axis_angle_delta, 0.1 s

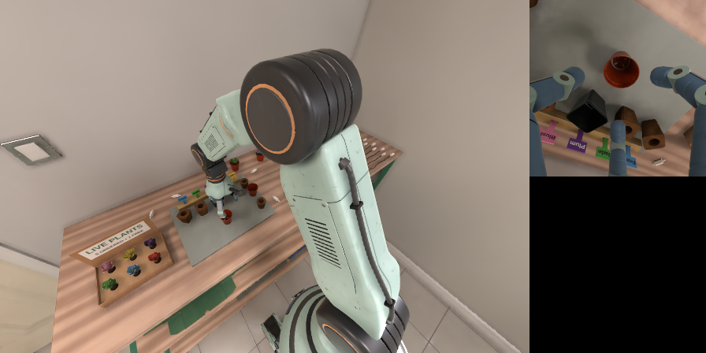R 446 80 978, 0 0 -100, -1 100 0, 71, tips 0 -44 146, 38 22 147, -38 22 146. Base. Head -33 46. Camera 39 166 1534, 58 -38 -72, -55 -84 0

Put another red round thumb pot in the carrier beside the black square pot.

position: 0.1 0.8 -1.1; rotation: 0.77 -0.42 0.48 0.4; gripper: 7.2; thumb: 0.0 -0.1 0.0; index: 0.0 0.0 0.0; middle: 0.0 0.0 0.0
base: 0.0 0.0 0.0
